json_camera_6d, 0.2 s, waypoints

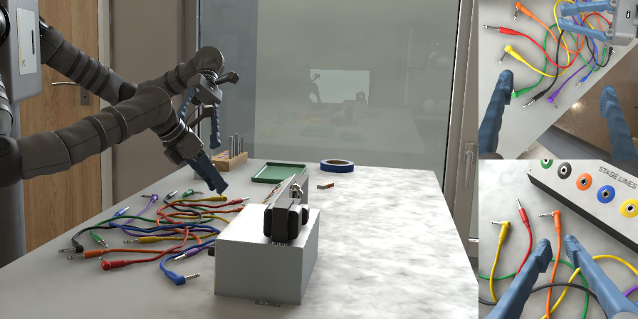R -52 58 1370, 54 68 50, 54 17 -82, 19. L -109 -75 1540, -10 82 -56, -64 -48 -60, 124. Camera 388, 2 -98 -18
{"right": {"position": [-0.052, 0.058, 1.370], "rotation": [0.644, -0.711, 0.282, 0.544, 0.168, -0.822], "gripper": 0.019}, "left": {"position": [-0.109, -0.075, 1.540], "rotation": [0.763, -0.302, -0.572, -0.640, -0.484, -0.597], "gripper": 0.124}}

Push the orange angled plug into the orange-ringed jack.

{"right": {"position": [-0.052, 0.059, 1.371], "rotation": [0.644, -0.711, 0.282, 0.544, 0.167, -0.822], "gripper": 0.019}, "left": {"position": [-0.109, -0.075, 1.540], "rotation": [0.762, -0.303, -0.572, -0.640, -0.484, -0.597], "gripper": 0.124}}
